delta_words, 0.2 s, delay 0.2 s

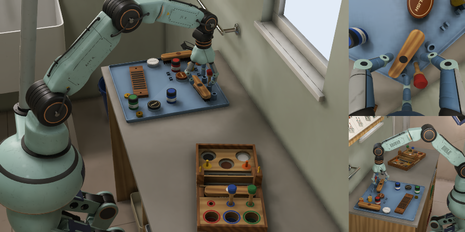R 108 1122 1679, 0 100 0, 92 0 38, 66, tips 0 -41 147, 35 21 146, -35 20 147. Base. Camera 1189, 0 61 79, 100 0 0

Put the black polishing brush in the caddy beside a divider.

R down 15 near 2 open 1t500500500i500500500m500500500 B500500500
